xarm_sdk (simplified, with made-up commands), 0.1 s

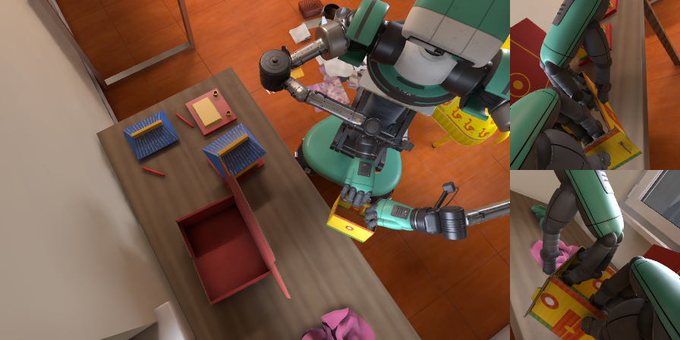R 538 11 194, 36 17 -92, 90 19 39, 0, tips 15 41 124, 20 53 125, 4 51 125, -12 49 122, -30 51 110. L 559 76 199, 9 -4 -100, 2 100 -4, 7, tips 15 -35 124, 22 -57 126, 4 -56 125, -13 -56 122, -28 -54 109. Base. Camera 901 -145 1135, -30 -16 -94, -47 88 0
right.set_servo_cartesian([537.8, 11.5, 193.6, 156.9, -5.1, 104.0])
right.set_gripper_position(0)
right.move_thumb(15.1, 40.5, 124.2)
right.move_index(19.7, 53.1, 125.3)
right.move_middle(3.9, 51.2, 125.5)
right.move_ring(-12.1, 48.7, 121.9)
right.move_little(-29.8, 51.2, 109.7)
left.set_servo_cartesian([559.3, 76.1, 199.5, -177.5, 5.1, 179.3])
left.set_gripper_position(62)
left.move_thumb(15.1, -34.6, 124.4)
left.move_index(21.8, -57.0, 125.5)
left.move_middle(4.4, -56.3, 125.2)
left.move_ring(-12.7, -55.9, 121.7)
left.move_little(-28.3, -54.4, 109.2)
base.move(0.0, 0.0, 0.0)

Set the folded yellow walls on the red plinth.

right.set_servo_cartesian([537.6, 11.4, 193.5, 156.9, -5.1, 104.0])
right.move_thumb(17.3, 58.6, 117.1)
right.move_index(19.6, 39.9, 119.3)
right.move_middle(4.2, 47.1, 123.4)
right.move_ring(-11.5, 45.2, 120.2)
right.move_little(-33.4, 49.2, 108.7)
left.set_servo_cartesian([556.6, 77.0, 224.0, -177.6, 5.1, 179.3])
left.set_gripper_position(183)
left.move_thumb(15.2, -28.2, 124.4)
left.move_index(20.8, -65.0, 125.5)
left.move_middle(4.4, -64.7, 125.3)
left.move_ring(-12.7, -64.5, 121.6)
left.move_little(-28.3, -65.4, 109.2)
